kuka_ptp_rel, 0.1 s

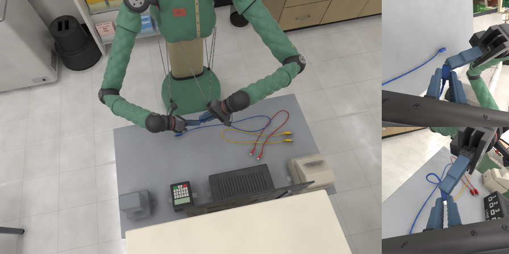R joints 37 33 -28 109 -82 75 -90, 731 -74 983, -3 90 -44, 69 34 64, 9. L joints 56 33 -53 109 -87 70 37, 721 -41 990, -6 -77 -64, -39 -57 72, 16. Torso joints 642. Base. Camera 1260 -152 2096, -42 4 -91, 19 98 -5

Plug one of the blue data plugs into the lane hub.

R: GRIP(24.9)
L: GRIP(0.0)
